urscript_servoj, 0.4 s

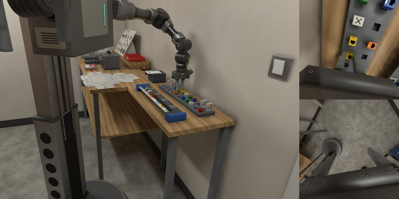R joints 4 131 -8 114 -68 36 116, 329 -560 448, 0 0 -100, 0 -100 0, 110. L joints 82 59 -122 86 -51 -1 -117, 455 506 40, 0 0 -100, -82 -58 0, 22. Torso joints 915. Base. Camera 558 -823 479, -21 91 -37, 97 24 3
servoj([0.0776, 2.2941, -0.1463, 1.9892, -1.1933, 0.6310, 2.0292]) # right
rq_move(0) # right
servoj([1.4341, 1.0224, -2.1378, 1.5021, -0.8840, -0.0251, -2.0353]) # left
rq_move(203) # left
set_torso([0.915])
set_base([0.000, 0.000, 0.0000])

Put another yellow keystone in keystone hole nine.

servoj([0.0759, 2.2905, -0.1467, 1.9917, -1.1913, 0.6259, 2.0321]) # right
servoj([1.5527, 1.0720, -2.1430, 1.6401, -0.9840, -0.0444, -1.9698]) # left
rq_move(227) # left
set_torso([0.917])
